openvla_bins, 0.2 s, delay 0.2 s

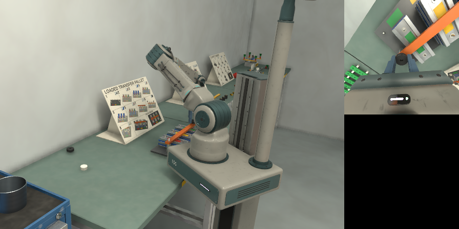R 118 33 1739, -6 95 32, -90 8 -42, 31. Base. Camera 691, 7 -94 -33

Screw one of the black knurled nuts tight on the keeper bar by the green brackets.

128 128 128 124 202 154 0 128 128 128
